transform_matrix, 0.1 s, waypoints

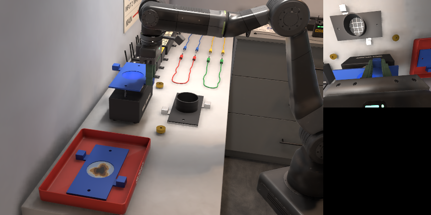R 339 485 985, 0 0 -100, -86 51 0, 23. Base. Camera -682 848 1483, 81 -32 -48, -35 -94 5
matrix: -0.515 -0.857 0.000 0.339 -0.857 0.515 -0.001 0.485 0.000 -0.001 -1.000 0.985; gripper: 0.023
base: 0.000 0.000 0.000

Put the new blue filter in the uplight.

matrix: -0.512 -0.859 -0.001 0.340 -0.859 0.512 -0.006 0.485 0.005 -0.002 -1.000 0.981; gripper: 0.000
base: 0.000 0.000 0.001
